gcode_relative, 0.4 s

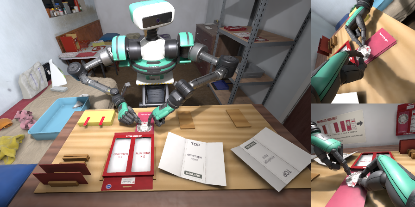R 498 -79 39, 32 74 -59, 93 -13 35, 0, tips 15 40 124, 17 50 125, 6 45 62, -10 43 56, -22 42 51. L 530 36 44, 7 5 -100, 0 100 5, 0, tips 33 -78 95, 29 -110 121, 5 -40 64, -10 -37 59, -22 -38 54. Base. Camera 1010 29 542, -80 -3 -60, 0 100 -5

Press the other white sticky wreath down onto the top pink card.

T1 G91 G1 X0.3 Y0.9 Z-0.7 A0.0 B0.0 C-0.5 S0.0
T2 G91 G1 X0.9 Y2.7 Z-16.4
